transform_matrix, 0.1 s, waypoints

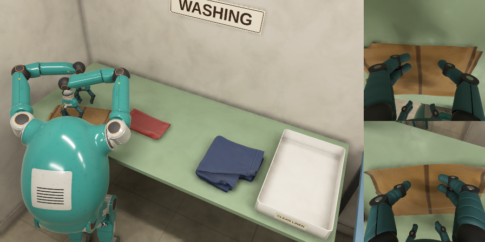R 350 97 70, 0 -1 -100, 11 99 -1, 56, tips 0 -37 145, 12 36 147, -12 36 147. L 513 78 69, -1 -1 -100, -11 -99 1, 56, tips 0 37 146, 12 -36 147, -12 -36 146. Base. Camera -1011 -591 1297, 75 4 -66, 8 -100 3
right matrix: -0.994 0.109 -0.002 0.350 0.109 0.994 -0.007 0.097 0.001 -0.007 -1.000 0.070; gripper: 0.056; thumb: 0.000 -0.037 0.145; index: 0.012 0.036 0.147; middle: -0.012 0.036 0.147
left matrix: 0.994 -0.109 -0.008 0.513 -0.109 -0.994 -0.007 0.078 -0.007 0.007 -1.000 0.069; gripper: 0.056; thumb: 0.000 0.037 0.146; index: 0.012 -0.036 0.147; middle: -0.012 -0.036 0.146
base: 0.000 0.000 0.000

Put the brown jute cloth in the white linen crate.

right matrix: -0.994 0.109 -0.008 0.350 0.109 0.994 -0.007 0.107 0.007 -0.008 -1.000 0.036; index: 0.012 0.035 0.147; middle: -0.012 0.036 0.146
left matrix: 0.994 -0.109 -0.008 0.513 -0.109 -0.994 -0.008 0.091 -0.007 0.008 -1.000 0.035; gripper: 0.057; index: 0.012 -0.037 0.147
